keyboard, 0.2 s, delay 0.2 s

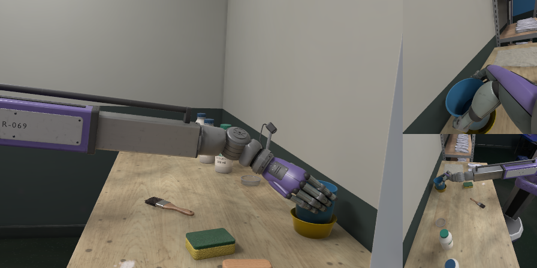R 290 282 798, 78 57 25, 32 -1 -95, 90, tips 15 -9 122, 21 100 120, 4 91 123, -12 91 120, -27 91 103. Camera 1290, 1 19 98, 100 -4 0

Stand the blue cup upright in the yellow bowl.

> f5 x15
